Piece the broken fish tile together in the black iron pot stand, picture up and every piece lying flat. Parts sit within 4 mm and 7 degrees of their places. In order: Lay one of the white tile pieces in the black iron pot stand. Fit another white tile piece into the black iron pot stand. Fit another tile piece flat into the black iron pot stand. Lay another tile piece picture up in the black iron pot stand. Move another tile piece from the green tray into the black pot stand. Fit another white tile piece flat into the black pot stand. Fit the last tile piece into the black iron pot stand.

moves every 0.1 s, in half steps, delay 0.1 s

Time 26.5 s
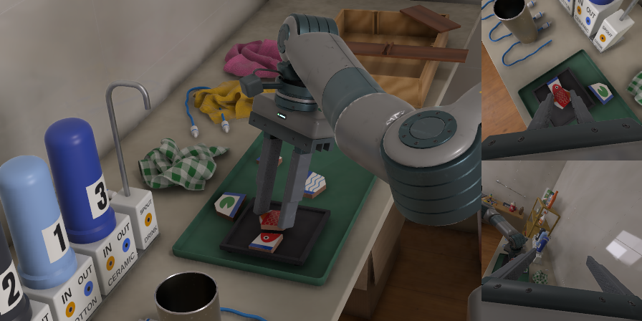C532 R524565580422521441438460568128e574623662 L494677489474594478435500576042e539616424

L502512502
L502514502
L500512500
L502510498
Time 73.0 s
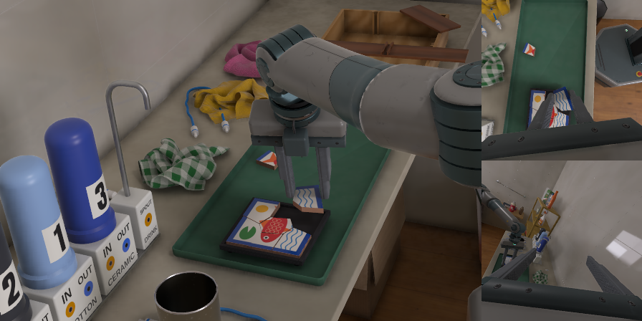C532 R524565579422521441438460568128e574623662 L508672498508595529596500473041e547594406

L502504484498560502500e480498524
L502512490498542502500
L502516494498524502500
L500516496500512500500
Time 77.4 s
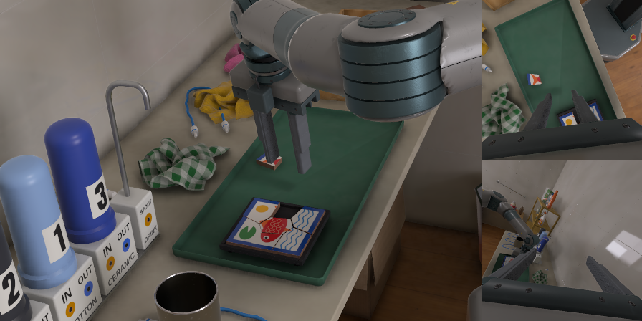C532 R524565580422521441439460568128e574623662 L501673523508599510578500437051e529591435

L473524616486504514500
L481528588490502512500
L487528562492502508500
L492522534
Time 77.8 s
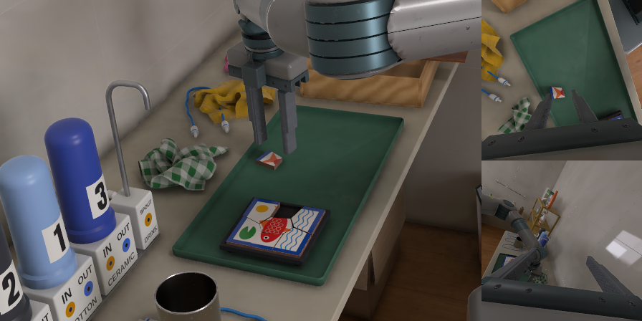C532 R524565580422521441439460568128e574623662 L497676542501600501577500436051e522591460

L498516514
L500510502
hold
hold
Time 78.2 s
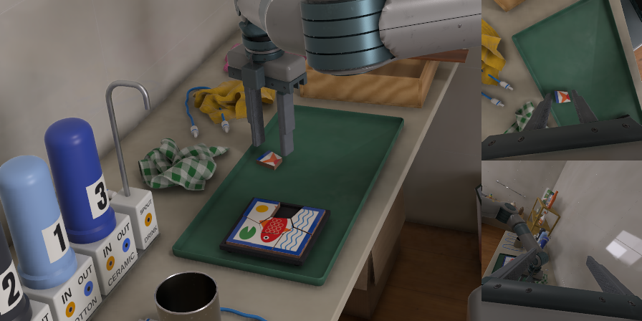C532 R524565580422521441438460568128e574623662 L496679545500600500576500436051e521593466

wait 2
L502504500
L502512500
L502518500
L502518498
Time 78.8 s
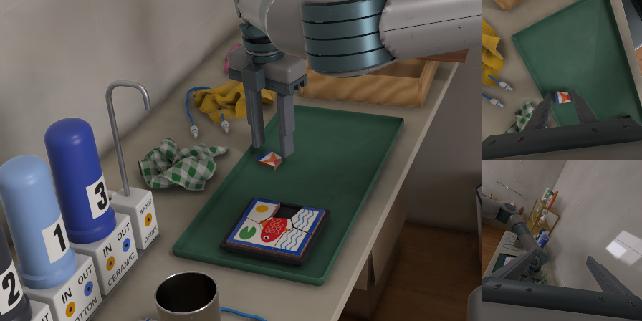C532 R524565580422521441439460568128e574623662 L496680545500600500576500435051e521594466

L500514498
L500510498
hold
hold
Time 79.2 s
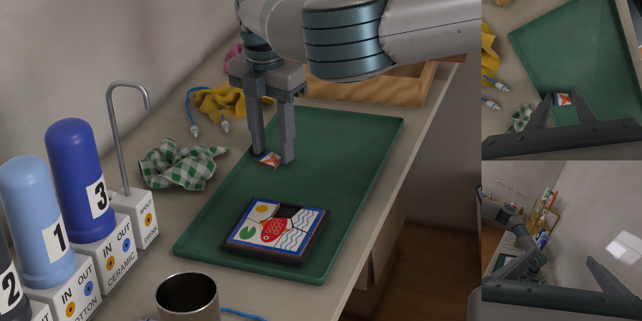C532 R524565580422521441438460568128e574623662 L496683545500600500576500436051e521595466

hold
hold
L502498500500500500481
hold
hold
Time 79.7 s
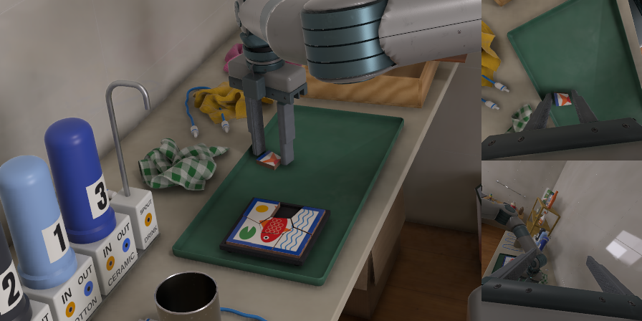C532 R524565580422521441438460568128e574623662 L496684545500600500576500436049e521596466

hold
hold
hold
L502484498
L502470496
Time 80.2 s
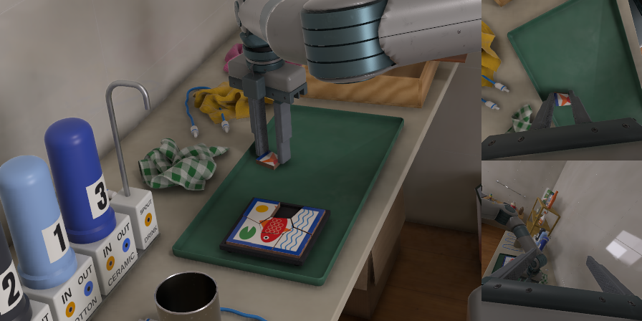C532 R524565580422521441438460568128e574623662 L496684545500600500576500436036e521596466

L502454486500508500500
L506448472500520500500
L507452450500538500500
L509462430500554500500
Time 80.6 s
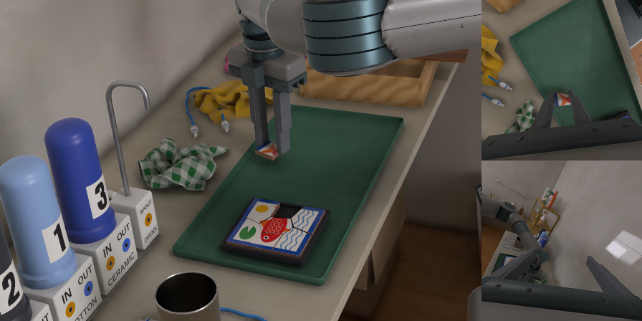C532 R524565580422520441438460568128e574623662 L496677542500600500572500431036e522592464

L511476412500570500500
L513486400500578500500
L515494394500584500500
L515496392498584500500e529492410
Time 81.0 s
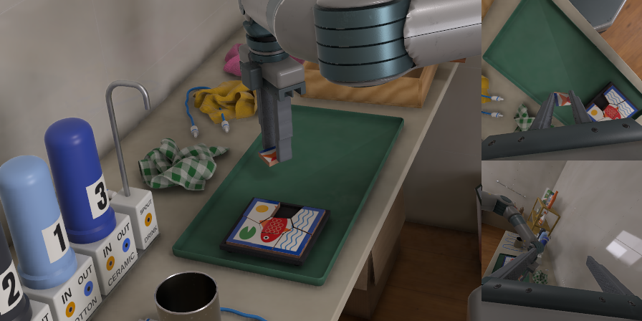C532 R524565580422521441438460568128e574623662 L498673528499600501540501408036e524589450

L515498392498586500500e533490408
L513498394498584498500
L513498402500578498500
L511500412500570498500
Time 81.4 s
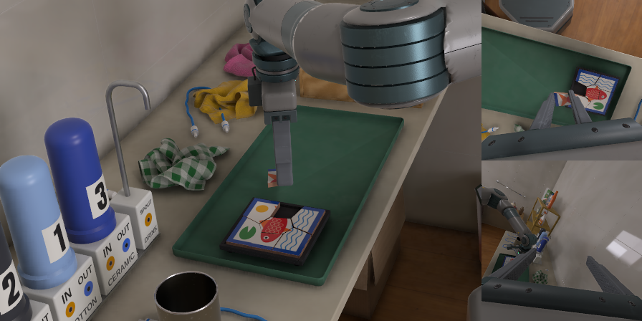C532 R524565580422521441438460568128e574623662 L500673510500600500492500400036e529588434

L509506432500554500500
L507512452498540500500
L506518474498522500500
L502518488
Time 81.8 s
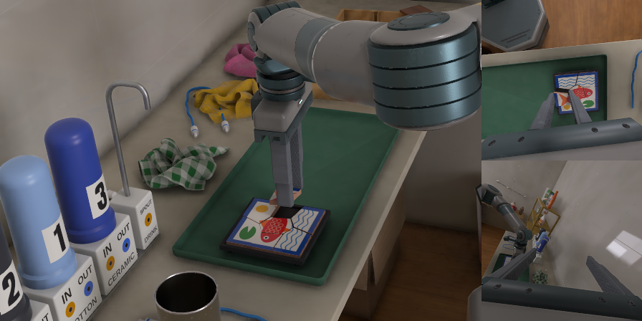C532 R524565579422521441438460568128e574624662 L501674499500600500462500408036e535588423

L502514496
L502510498
L502506500
L502504500
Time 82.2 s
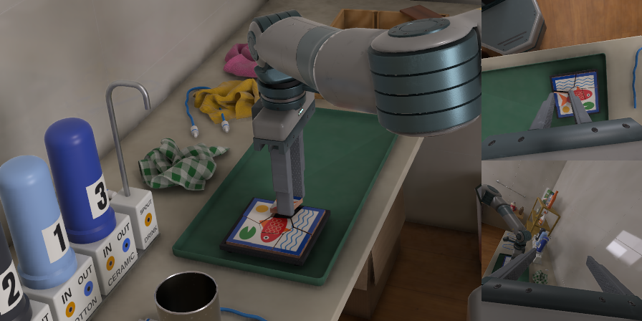C532 R524565580422521441438460568128e574623662 L501677498500600500459500409036e535589423

hold
hold
hold
L502502502500500502500
L502506502
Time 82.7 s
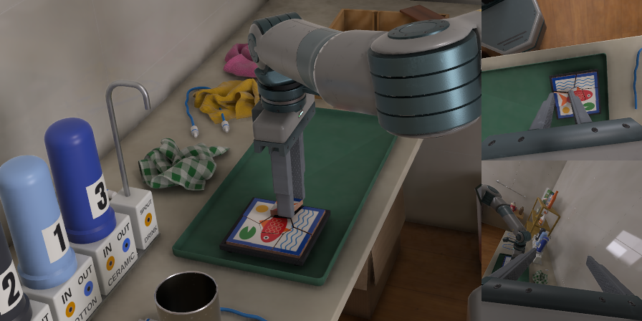C532 R524565579422521441438460568128e574623662 L501678498500600500460500409036e535590423

L502510500
L500510500
L500508500
hold
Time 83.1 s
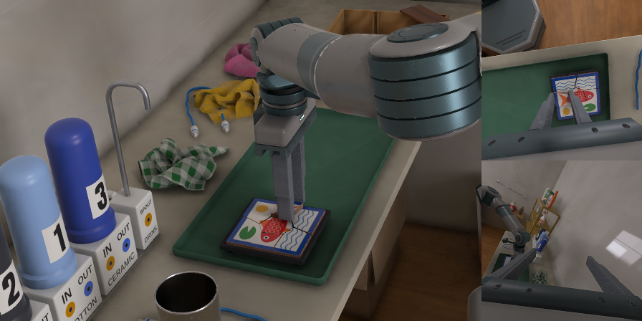C532 R524565579422521441438460568128e574623662 L501679498500600500460500409036e535591423

L502502500
hold
hold
hold
L502498500500500500510
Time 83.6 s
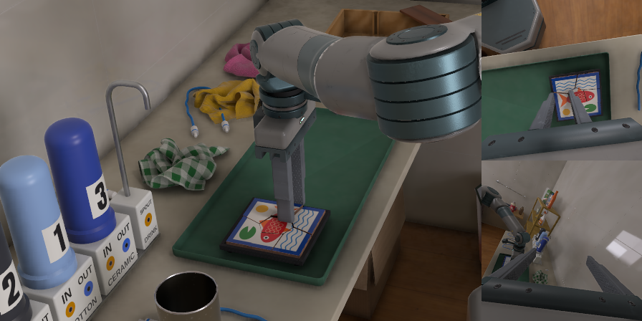C532 R524565579422521441438460568128e574623662 L501680498500600500460500409036e535591423

L502498500500500500507
hold
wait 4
L502494500
L502490500
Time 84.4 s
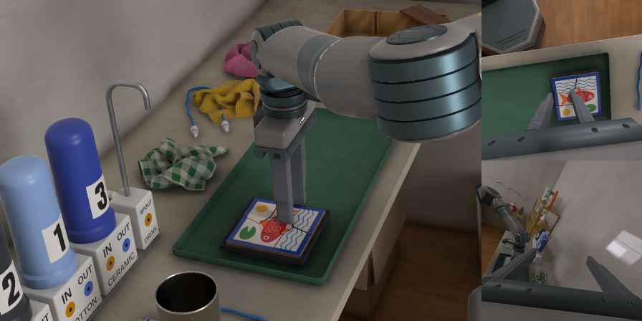C532 R524565579422521441438460568128e574623662 L501680498500600500460500409043e535591423

hold
hold
hold
hold
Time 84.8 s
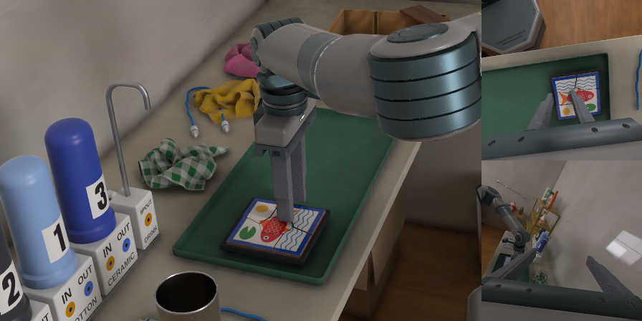C532 R524565579422521441438460568128e574623662 L501679498500600500460500409043e535591423

L500488500
L502476500
L508452500502500504500
L516430498502500510500e512460482
L532406494504500520500
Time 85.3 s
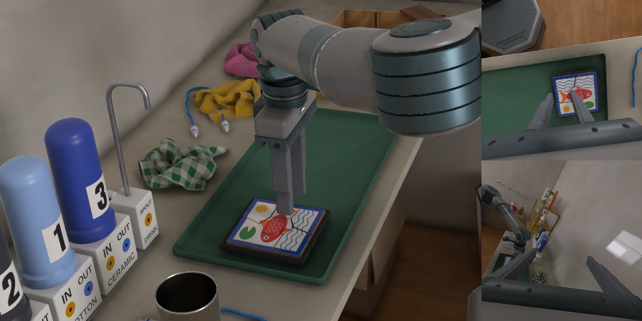C532 R524565580422521441438460568128e574623662 L502675498499600500460500408043e535589422

L548392491504500530500
L562390489506500538500
L568398489506500542500
L558418489506500536500
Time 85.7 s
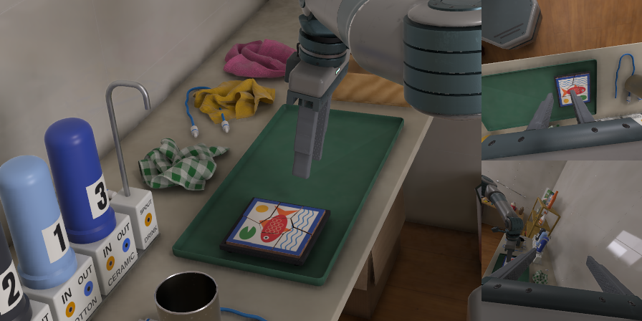C532 R524565579422521441438460568128e574623662 L509658497481598503460495408043e541581414

L542440494504500526500
L524466498502500514500
hold
hold
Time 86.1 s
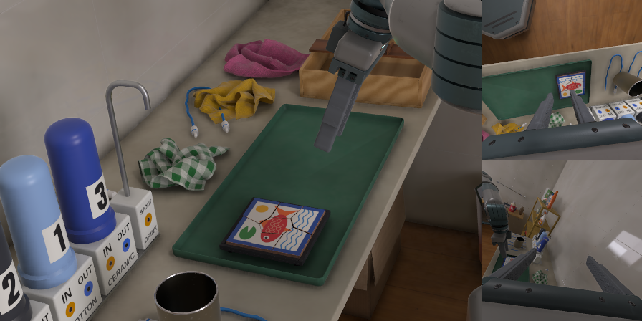C532 R524565579422521441438460568128e574624662 L516648496466594506461491408043e546577408

hold
hold
L502498500
hold
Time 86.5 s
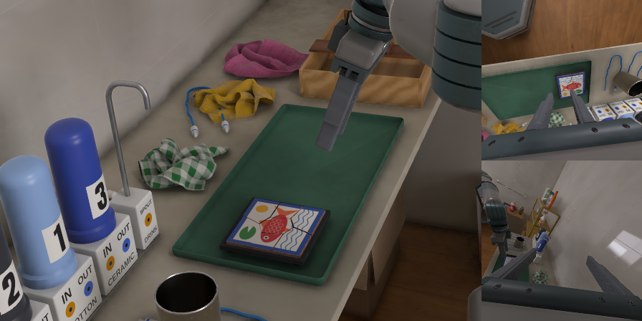C532 R524565579422521441438460568128e574624662 L516648496466594506461491408043e546577408

hold
hold
hold
hold
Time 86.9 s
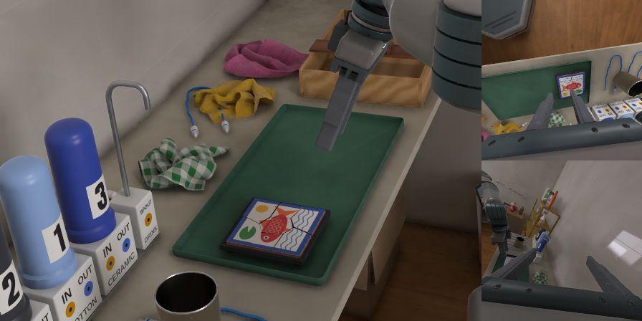C532 R524565579422521441438460568128e574624662 L516648496466594506461491408043e546577408

done
